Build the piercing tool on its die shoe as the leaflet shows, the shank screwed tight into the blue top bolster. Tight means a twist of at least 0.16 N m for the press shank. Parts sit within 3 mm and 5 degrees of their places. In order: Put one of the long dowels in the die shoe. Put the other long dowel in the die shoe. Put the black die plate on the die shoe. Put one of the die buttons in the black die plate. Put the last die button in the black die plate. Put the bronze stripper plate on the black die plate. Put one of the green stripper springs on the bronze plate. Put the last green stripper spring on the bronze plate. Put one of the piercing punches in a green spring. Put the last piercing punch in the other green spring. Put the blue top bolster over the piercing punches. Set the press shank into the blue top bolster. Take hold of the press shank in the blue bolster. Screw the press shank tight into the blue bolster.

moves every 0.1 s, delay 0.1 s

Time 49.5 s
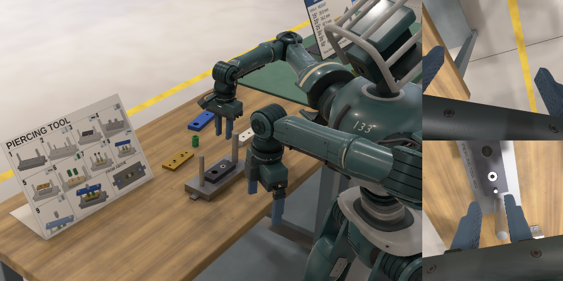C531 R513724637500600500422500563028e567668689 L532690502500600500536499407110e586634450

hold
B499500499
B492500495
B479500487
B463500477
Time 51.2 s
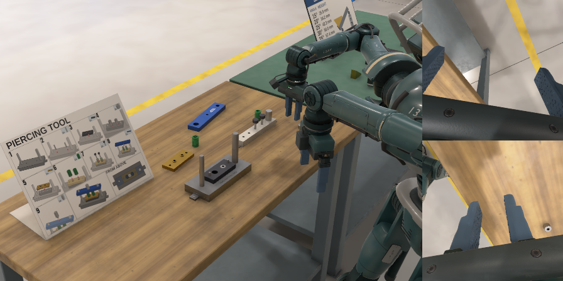C531 R572724668500600500436500577028e635668709 L564690532500600500517500401110e607634471

hold
hold
hold
hold
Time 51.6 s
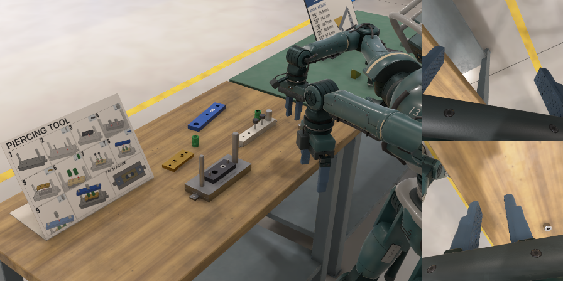C531 R572724668500600500436500577028e635668709 L564690532500600500517500401110e607634471

R501494501500500500509
R502490505
R505497518500498500500
R509508531500496500500
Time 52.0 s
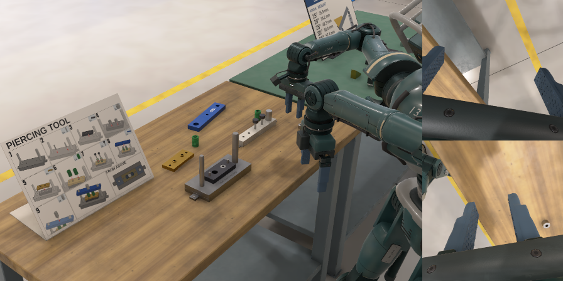C531 R573721670500600500436500577037e636668709 L564690532500600500517500401110e607634471

R512518539500496500500
R513523542500496500500
R513526542500495500500e527495496
R513526542500495500500e522498496
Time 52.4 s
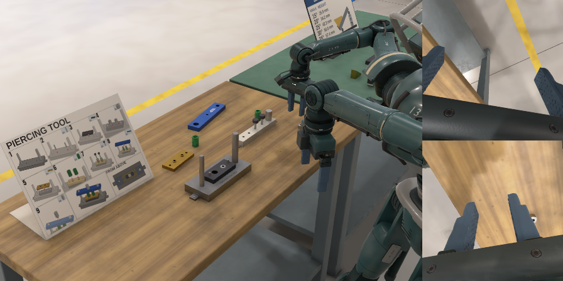C531 R578729686500600500431500572037e648664708 L564690533500600500517500401110e607634471

R513526542500495500500
R514526543501495500500
R514525543501495500500
R513525541500496500500
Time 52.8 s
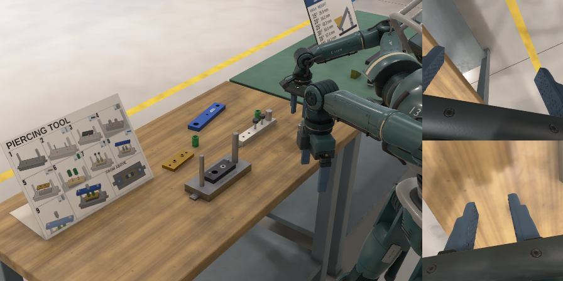C531 R584740704500600500426500567037e655663706 L564690533500600500517500401110e607634471

R511527537500496500500e502503500
R509528530e498505501
R505523518501498500500e495505502
R502517507
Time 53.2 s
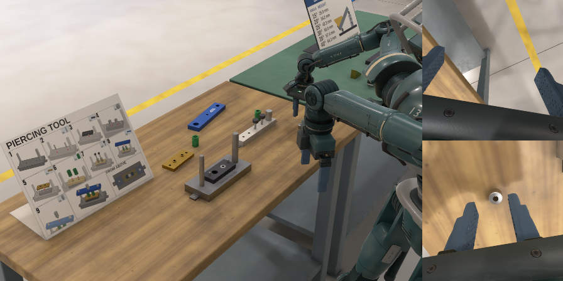C531 R589752719501600500423500564037e655664706 L564690533500600500517500401110e607634471

R500509501
R500503500500500500500
hold
hold
R501505500
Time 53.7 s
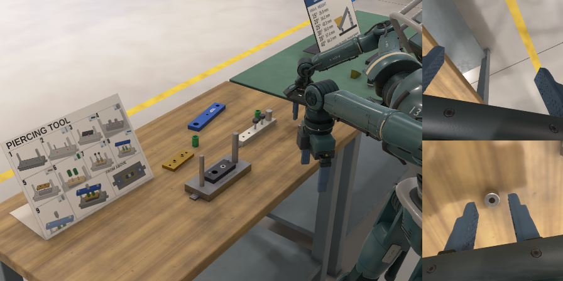C531 R589755720500600500422500563037e654665707 L564690533500600500517499401110e607633471

R501510500
R501512501500500501500
R500511501
R501507500
